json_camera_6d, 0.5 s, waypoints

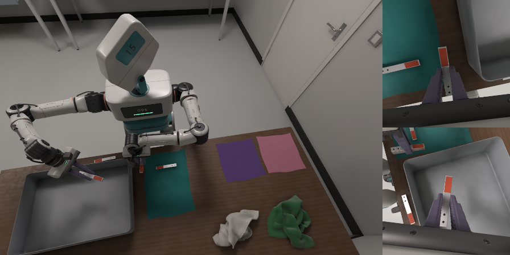R -484 230 898, 35 57 74, -25 82 -51, 18. L -278 194 1054, -7 51 86, -99 5 -11, 18. Base. Camera 1888, 6 -51 -86
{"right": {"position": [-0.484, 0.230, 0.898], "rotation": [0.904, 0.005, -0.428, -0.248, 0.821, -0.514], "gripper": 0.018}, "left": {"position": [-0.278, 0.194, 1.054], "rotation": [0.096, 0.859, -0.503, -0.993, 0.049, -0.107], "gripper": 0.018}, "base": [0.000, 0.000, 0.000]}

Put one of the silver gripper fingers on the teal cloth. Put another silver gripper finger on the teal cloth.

{"right": {"position": [-0.484, 0.229, 0.898], "rotation": [0.904, 0.005, -0.428, -0.248, 0.821, -0.514], "gripper": 0.009}, "left": {"position": [-0.225, 0.202, 1.047], "rotation": [-0.446, 0.757, -0.478, -0.893, -0.411, 0.183], "gripper": 0.009}, "base": [0.000, 0.000, 0.000]}
